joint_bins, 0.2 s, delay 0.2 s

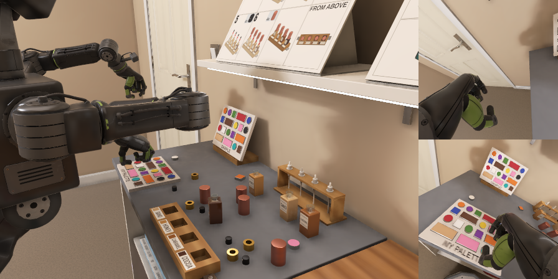R joints 87 2 -98 124 -130 104 -42, 326 80 57, 3 21 -98, 97 -22 -2, 18, tips 17 24 107, 17 70 108, 6 44 74, -10 41 64, -22 40 57. L joints 131 70 -116 111 73 -80 65, 480 378 211, 0 0 -100, -91 -42 0, 17, tips 17 -24 106, 17 -70 107, 6 -43 74, -10 -40 66, -21 -39 60. Torso joints 316. Base. Camera -54 -845 448, 56 77 -31, 80 -60 -4

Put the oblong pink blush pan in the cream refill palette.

149 148 129 139 148 123 114 48 128 128 128 128 128 128 128 128 128 128 127 128 128 128 128 128 128 128 128 128 128 128 47 128 128 128 128 128 128 128 128 128 128 128 128 128 128 128 128 128 128 128
